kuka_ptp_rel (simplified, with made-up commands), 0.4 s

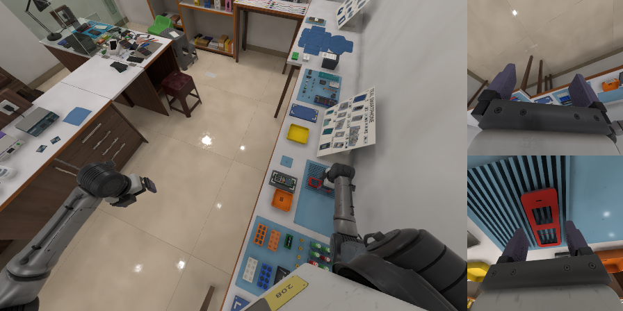R joints -13 14 46 87 19 -87 95, 200 -584 49, 0 0 -100, -63 77 0, 66. L joints 56 43 -65 108 67 -98 58, 488 209 328, 0 0 -100, 0 -100 0, 94. Torso joints 563. Base. Camera 215 -30 889, 39 -21 -89, -48 -88 0

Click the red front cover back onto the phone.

R: PTP_REL {A1 0.48, A2 -0.18, A3 -0.31, A4 -2.77, A5 -0.40, A6 2.50, A7 -0.62}
